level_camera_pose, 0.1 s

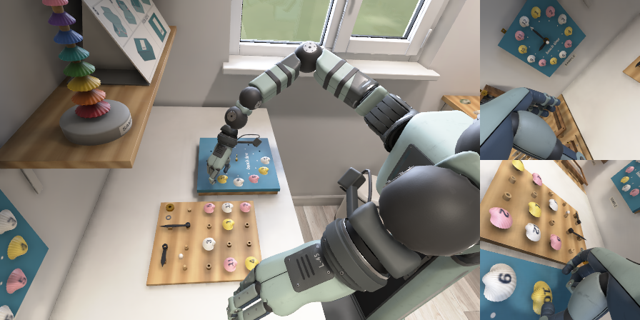R -24 622 595, 0 100 1, -54 0 -84, 29, tips 13 11 91, 13 68 92, 5 37 62, -8 34 56. L 66 338 124, 0 100 0, 98 0 19, 81, tips 13 10 103, 18 -89 104, 3 -89 105, -11 -90 102. Base. Camera 672, 4 67 74, 100 -7 0
R494656399500600501446500416029t500500500i500500500m500500500r500500500 L516584281500600500598500519081t500500500i500500500m500500500r500500500 B500500500

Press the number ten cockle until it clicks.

R493656396
